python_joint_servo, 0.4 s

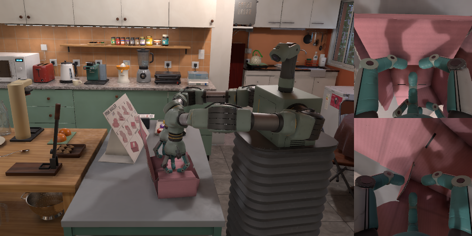R joints 85 29 -88 100 -137 106 128, 538 -119 75, 17 0 -99, 2 100 0, 36, tips 0 -26 133, 22 13 133, -23 13 132. L joints 101 13 -110 89 -105 86 77, 515 27 76, 1 1 -100, 87 50 1, 24, tips 0 20 133, 17 -10 133, -17 -10 133. Torso joints 391. Base. Camera 719 1150 693, -18 -93 -31, -98 18 2
right.servo_j([1.487, 0.512, -1.528, 1.747, -2.396, 1.852, 2.235])
right.gripper.move(0.036)
right.move_thumb(0.000, -0.026, 0.133)
right.move_index(0.022, 0.013, 0.133)
right.move_middle(-0.023, 0.013, 0.132)
left.servo_j([1.758, 0.227, -1.928, 1.551, -1.830, 1.505, 1.346])
left.gripper.move(0.024)
left.move_thumb(0.000, 0.020, 0.133)
left.move_index(0.017, -0.010, 0.133)
left.move_middle(-0.017, -0.010, 0.133)
torso.move(0.391)
base.move(0.000, 0.000, 0.000)

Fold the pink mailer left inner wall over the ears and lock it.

right.servo_j([1.447, 0.510, -1.535, 1.742, -2.424, 1.820, 2.251])
left.servo_j([1.750, 0.234, -1.932, 1.556, -1.836, 1.497, 1.351])
left.gripper.move(0.031)
left.move_thumb(0.000, 0.025, 0.136)
left.move_index(0.022, -0.011, 0.137)
left.move_middle(-0.017, -0.010, 0.132)
